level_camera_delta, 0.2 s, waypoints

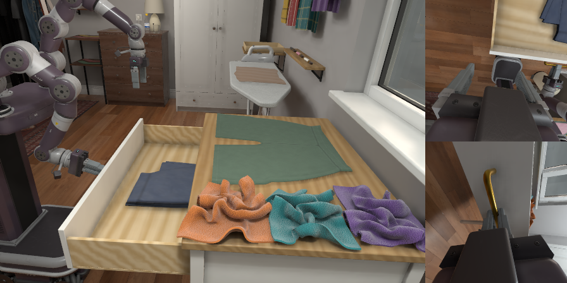R -409 616 991, 95 31 -6, 31 -95 -4, 12. L -328 359 1361, 0 100 0, -10 0 -100, 94. Base. Camera 680, 1 43 90, 100 -3 0

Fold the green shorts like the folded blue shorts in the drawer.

R500500500500500500488 L500500500 B502500500
